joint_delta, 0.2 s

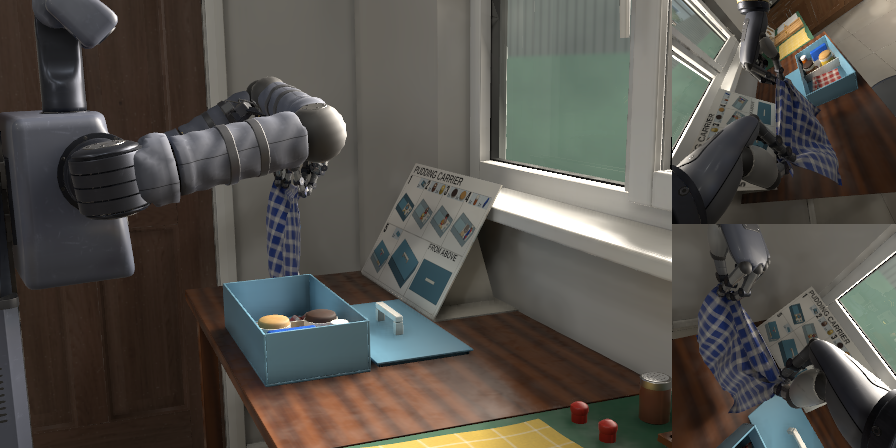R joints 98 7 -82 90 65 -82 63, 538 110 258, 0 0 -100, 93 36 0, 0, tips 14 37 125, 23 49 125, 7 48 126, -10 43 56, -22 42 51. L joints 73 47 -42 72 101 -101 -56, 568 303 247, -1 -1 -100, -12 99 -1, 0, tips 10 -38 122, 23 -44 123, 8 -52 128, -10 -43 56, -22 -42 51. Torso joints 613. Base. Camera -189 -1437 508, 45 87 -19, 89 -46 -3

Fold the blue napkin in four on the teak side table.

R497497492410510545421501t504531486i496485493m497485491r500500500l500500500 L550427476363448505451500t507482492i495510495m496519489r499501499l500500500 B500500500
